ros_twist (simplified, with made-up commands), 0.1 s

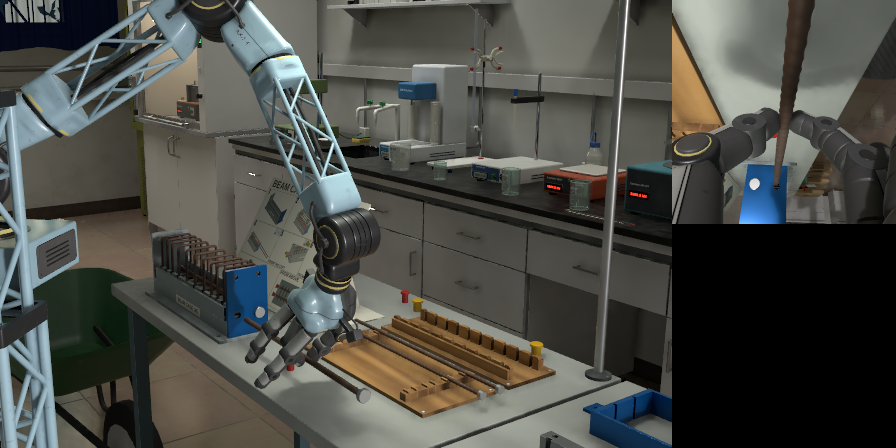R 166 -547 54, 35 31 -88, -68 73 -1, 5, tips 0 -15 175, 30 107 171, 0 13 177, -30 95 176. Base. Camera -1214 -828 621, 96 16 -23, 16 -99 0

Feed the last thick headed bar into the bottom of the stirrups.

twist: {linear: {x: 0.049, y: 0.055, z: 0.003}, angular: {x: 0.00, y: 0.00, z: 0.00}}
gripper: {position: 0.000}
thumb: {thumb_x: 0.000, thumb_y: 0.000, thumb_z: 0.000}
index: {index_x: 0.000, index_y: 0.000, index_z: 0.000}
middle: {middle_x: 0.000, middle_y: 0.000, middle_z: 0.000}
ring: {ring_x: 0.000, ring_y: 0.000, ring_z: 0.000}
cmd_vel: {linear: {x: 0.000, y: 0.000}, angular: {z: 0.00}}
